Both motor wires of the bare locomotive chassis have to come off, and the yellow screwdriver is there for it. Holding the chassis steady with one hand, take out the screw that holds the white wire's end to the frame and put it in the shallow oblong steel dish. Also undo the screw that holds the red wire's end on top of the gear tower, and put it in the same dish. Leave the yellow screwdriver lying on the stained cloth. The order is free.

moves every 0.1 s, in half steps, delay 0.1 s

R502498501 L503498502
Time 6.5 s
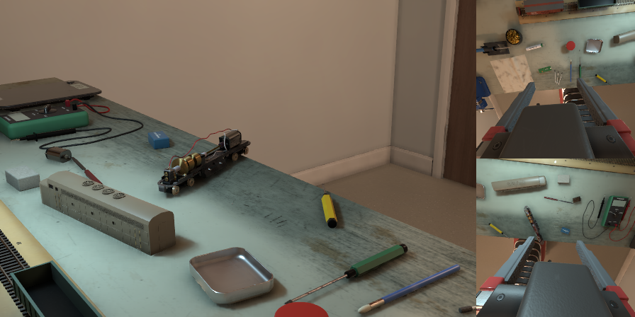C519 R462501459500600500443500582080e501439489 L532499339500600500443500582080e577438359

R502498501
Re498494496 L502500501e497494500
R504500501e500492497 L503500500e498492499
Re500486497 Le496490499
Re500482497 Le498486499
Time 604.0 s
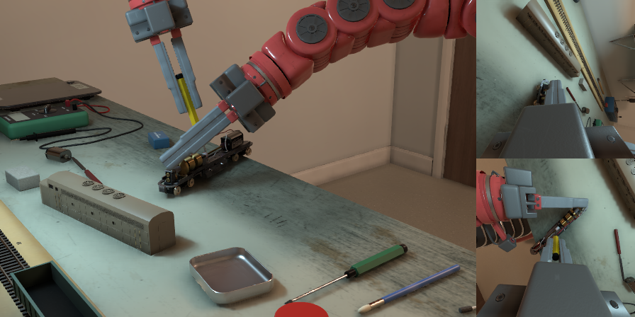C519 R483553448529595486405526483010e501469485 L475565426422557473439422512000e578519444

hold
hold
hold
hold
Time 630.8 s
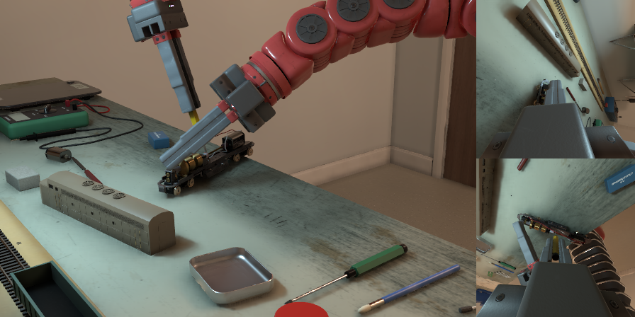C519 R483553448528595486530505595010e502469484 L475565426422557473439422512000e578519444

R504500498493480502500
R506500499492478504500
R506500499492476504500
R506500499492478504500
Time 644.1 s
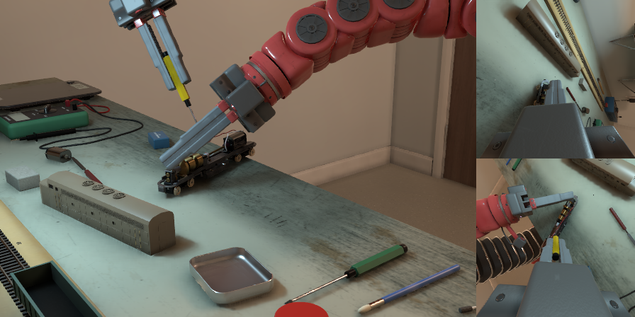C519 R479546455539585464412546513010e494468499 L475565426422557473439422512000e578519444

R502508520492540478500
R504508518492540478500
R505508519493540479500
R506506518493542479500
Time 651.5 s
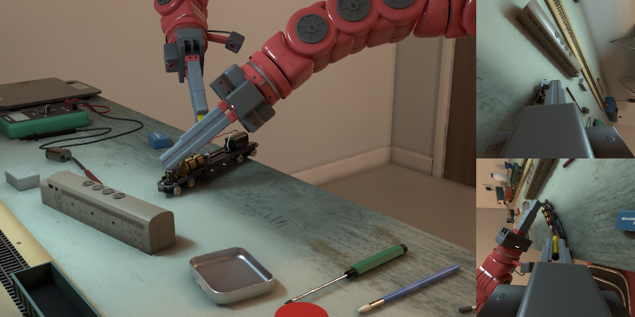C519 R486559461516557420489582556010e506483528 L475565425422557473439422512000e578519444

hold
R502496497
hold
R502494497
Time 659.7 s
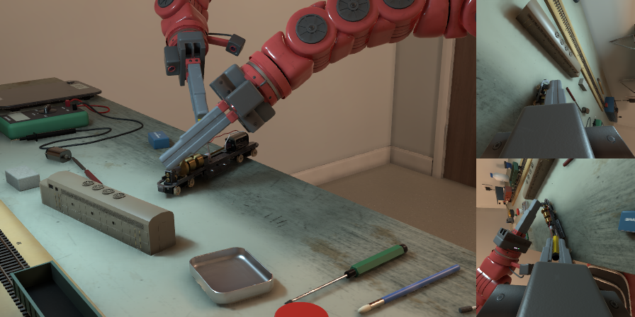C519 R486560459516557420489582556010e506484527 L475565425422557473439422512000e578519444

R503494505
R503492505
R503492505
hold
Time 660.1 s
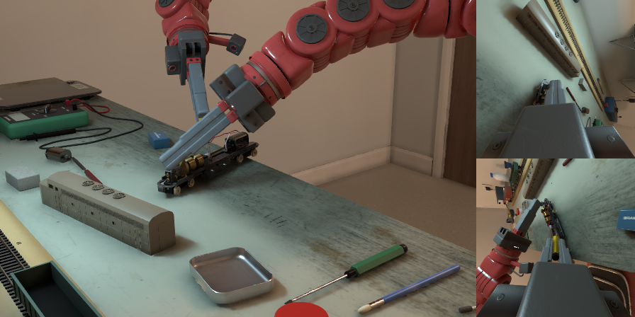C519 R486560460516557420489582556010e507483528 L475565425422557473439422512000e578519444

R503494502
hold
hold
hold
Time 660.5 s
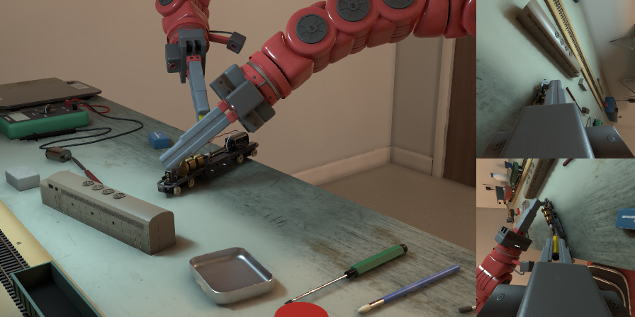C519 R486559461516557420489582556010e507483529 L475565425422557473439422512000e578519444

R499496494
R495496491
R493498487
R493500487
R496502489
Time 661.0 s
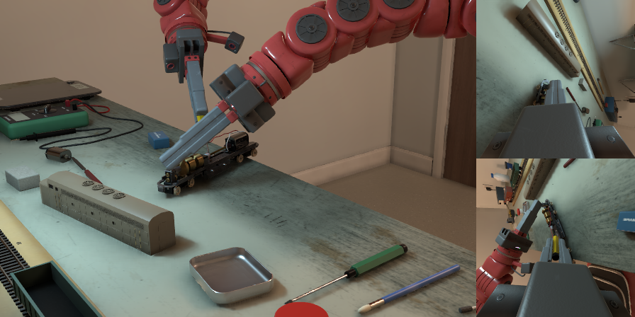C519 R486559460516557420489582556010e506483528 L475565425422557473439422512000e578519444

R499504494
R501504498
R502504501
hold
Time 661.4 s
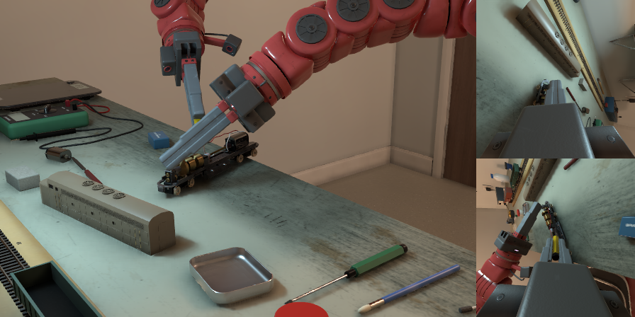C519 R485560459516557420489582556010e506484526 L475565425422557473439422512000e578519444

R499500502
R495500503
R493500505
R493500505
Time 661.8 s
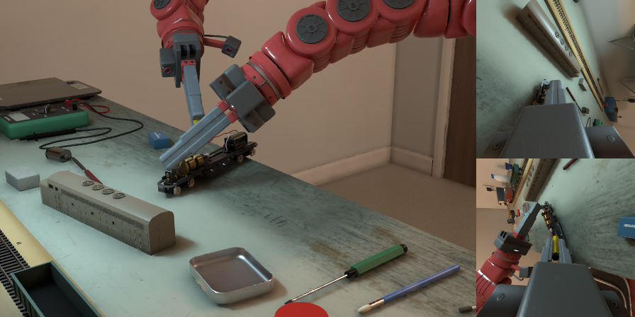C519 R484561459516557419489582556010e506485527 L475565425422557473439422512000e578519444

R493498505
R493498505
R495498506
hold
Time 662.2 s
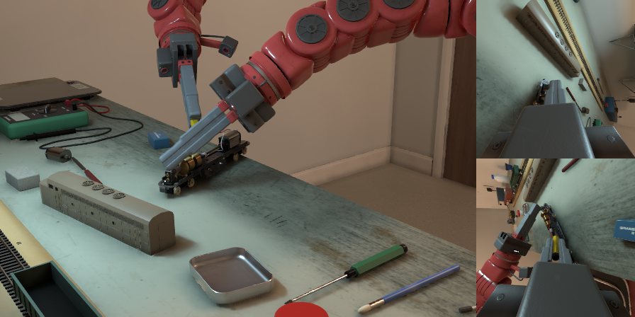C519 R483561460516557419489582556010e505486527 L475565425422557473439422512000e578519444

hold
hold
hold
hold
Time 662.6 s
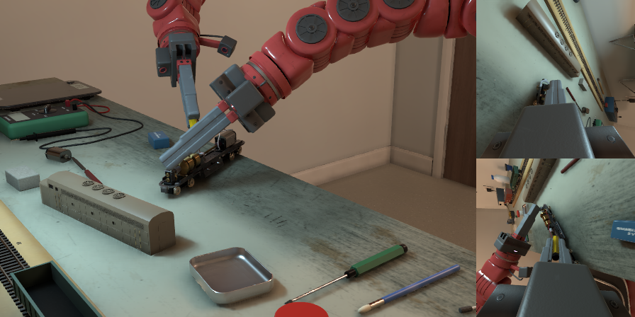C519 R483561460516557419489582556010e505486527 L475565425422557473439422512000e578519444

R499484512
R498470522502502501500
R497460526506504499500
R497460523509506495500
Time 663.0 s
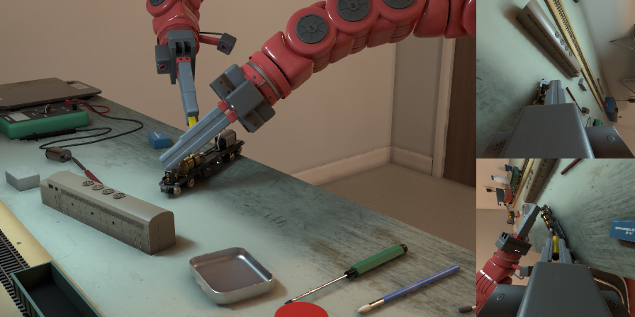C519 R482559461516557420489582556010e505484528 L475565425422557473439422512000e578519444

R502464507519512489500
R501468496527516485500
R505474487533520480500
R504478485536522480500
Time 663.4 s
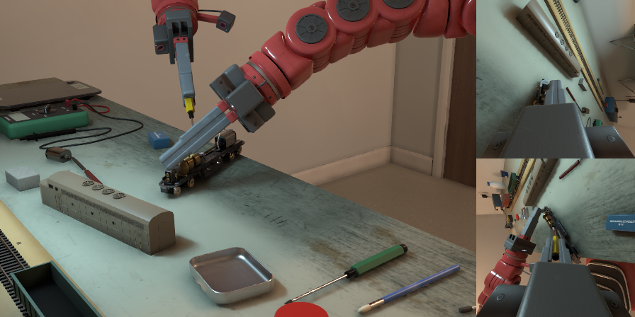C519 R482553464514563424496577564010e504472527 L475565425422557473439422512000e578519444

R506478482536524480500
R505480481536524480500
R502480481536524480500
R500480480536522480500
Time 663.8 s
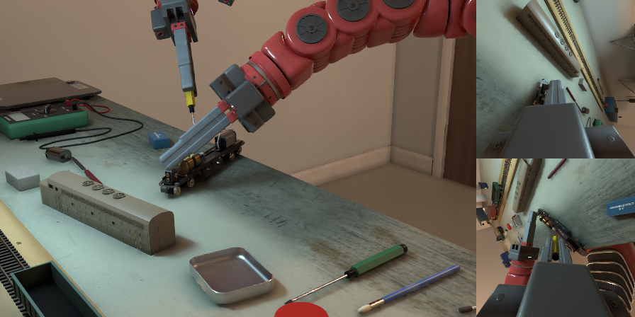C519 R482550461513576436513562577010e503458515 L475565425422557473439422512000e578519444

R499482479536522480500e490450413
R499482479535522482500e492464425
R497482478535522482500e495472438
R497482478535524482500e493476441
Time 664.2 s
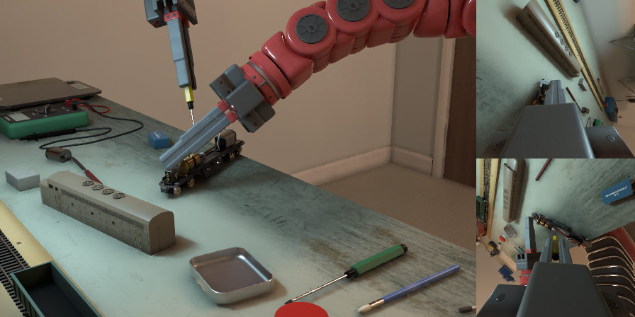C519 R481547458515586451530543585010e502449501 L475565425422557473439422512000e578519444

R497484478535524482500e484478436
R497484478535524482500e475480432
R494484478535524482500e469482430
R494486478535524482500e466492433
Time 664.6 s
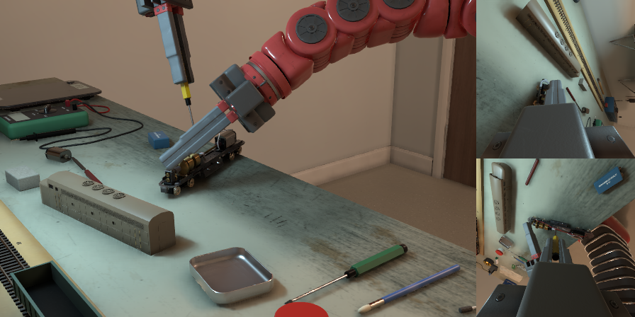C519 R480545454519592466544522587010e500445491 L475565425422557473439422512000e578519444

R494492478535522482500e467508438
R498498480532520485500e474522446
R503520487524514489500e485544470
R509536492e494558488
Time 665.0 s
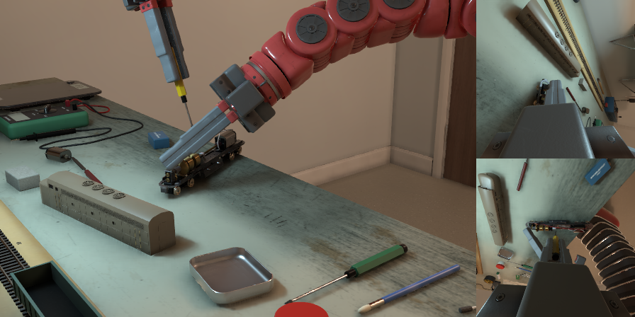C519 R479543450526595481556501583010e495445481 L475565425422557473439422512000e578519444

R512542494506504499500e503558500
R515538494e506544502
Re502522497
R508510496
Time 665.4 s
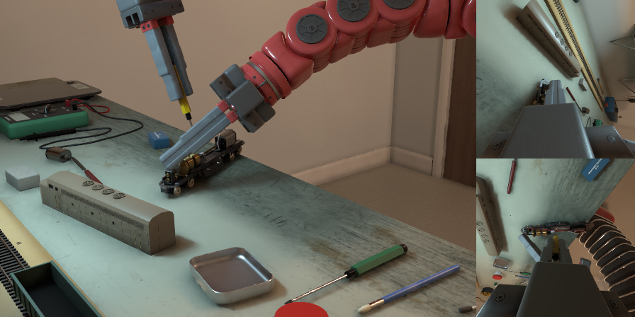C519 R480550449528595486559494580010e495453479 L475565425422557473439422512000e578519444

R506502499
hold
hold
hold
